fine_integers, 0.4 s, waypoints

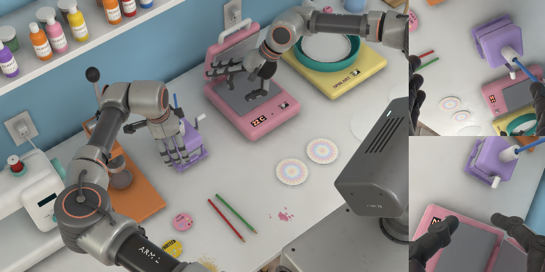R 686 -168 987, 23 45 -86, 77 45 44, 36, tips 0 -30 145, 23 99 133, 0 24 146, -23 99 133. L 662 72 1004, 15 -24 -96, 89 -39 24, 126, tips 0 73 145, 23 -71 147, 0 -71 147, -23 -71 147. Camera -130 450 2161, 51 -31 -80, -58 -81 -6
68564,-16757,98699,-14152,-26670,-8213,3644,0,-3032,14459,2303,9882,13257,0,2383,14593,-2303,9883,13257,66177,7247,100436,24003,15345,-38,12550,0,7257,14493,2303,-7062,14682,0,-7064,14682,-2303,-7065,14681

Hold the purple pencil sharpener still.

73196,-10393,92382,-19134,-22301,-11167,4226,0,-3096,14525,2303,10180,12936,0,2939,14726,-2303,10485,12731,73359,4206,90824,18902,19814,79,12609,0,7312,14456,2303,-7093,14672,0,-7093,14672,-2303,-7094,14672
